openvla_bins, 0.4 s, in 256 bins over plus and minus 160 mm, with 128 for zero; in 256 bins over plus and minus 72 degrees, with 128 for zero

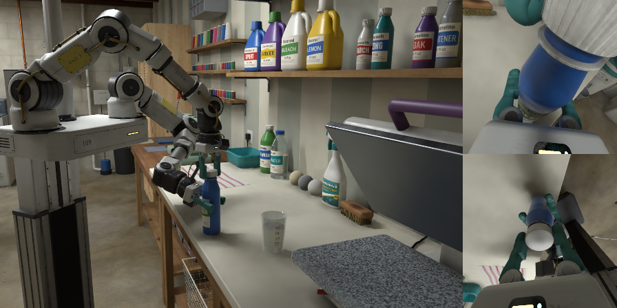R -62 54 1101, 0 98 20, -70 15 -70, 38. L -47 147 1113, 85 42 -33, -43 18 -88, 59. Camera 464, 0 -98 -20

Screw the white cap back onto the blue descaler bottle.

127 128 128 128 182 139 1 128 128 128 128 128 128 174
